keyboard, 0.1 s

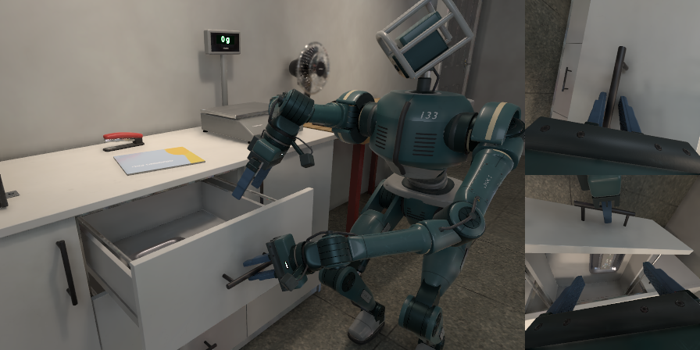R -33 292 744, -49 87 4, -33 -15 -93, 104. L -26 481 700, -82 45 35, -33 -88 34, 23. Camera 566, 0 33 94, 100 0 0

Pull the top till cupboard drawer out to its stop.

R> a6 r1 w2 k2 e3 l1 L> x23
